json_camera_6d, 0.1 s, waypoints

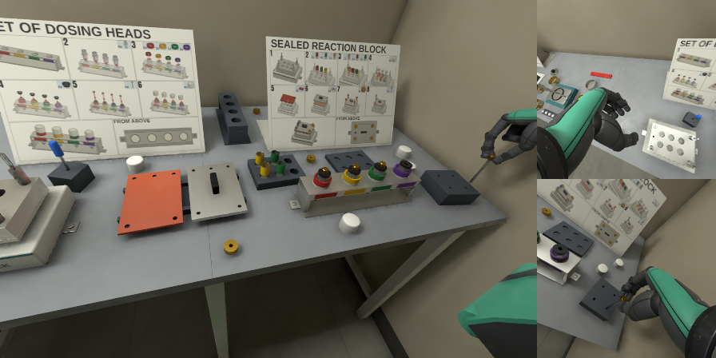R 500 -52 508, -10 74 67, -21 -67 71, 6, tips 15 36 125, 24 57 126, 7 58 126, -10 42 58, -22 41 53. L -568 -145 155, 25 64 72, 82 26 -51, 44, tips 15 -17 124, 21 -76 125, 4 -76 125, -12 -76 122, -28 -78 110. Base. Head -26 30. Camera 390, 10 -74 -67
{"right": {"position": [0.500, -0.052, 0.508], "rotation": [-0.972, 0.070, -0.226, -0.213, -0.673, 0.708], "gripper": 0.006, "thumb": [0.015, 0.036, 0.125], "index": [0.024, 0.057, 0.126], "middle": [0.007, 0.058, 0.126], "ring": [-0.010, 0.042, 0.058], "little": [-0.022, 0.041, 0.053]}, "left": {"position": [-0.568, -0.145, 0.155], "rotation": [0.517, -0.722, 0.459, 0.818, 0.259, -0.513], "gripper": 0.044, "thumb": [0.015, -0.017, 0.124], "index": [0.021, -0.076, 0.125], "middle": [0.004, -0.076, 0.125], "ring": [-0.012, -0.076, 0.122], "little": [-0.028, -0.078, 0.110]}, "base": [0.000, 0.000, 0.000], "head": [-0.452, 0.525]}

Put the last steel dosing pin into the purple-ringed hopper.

{"right": {"position": [0.448, -0.082, 0.486], "rotation": [-0.971, 0.071, -0.226, -0.214, -0.672, 0.709], "gripper": 0.000, "thumb": [0.016, 0.044, 0.123], "index": [0.023, 0.054, 0.125], "middle": [0.006, 0.055, 0.124], "ring": [-0.010, 0.041, 0.059], "little": [-0.021, 0.040, 0.053]}, "left": {"position": [-0.568, -0.145, 0.155], "rotation": [0.515, -0.721, 0.463, 0.820, 0.256, -0.513], "gripper": 0.044, "thumb": [0.015, -0.017, 0.125], "index": [0.021, -0.076, 0.125], "middle": [0.004, -0.076, 0.125], "ring": [-0.012, -0.076, 0.122], "little": [-0.028, -0.079, 0.110]}, "base": [0.000, 0.000, 0.001], "head": [-0.443, 0.523]}
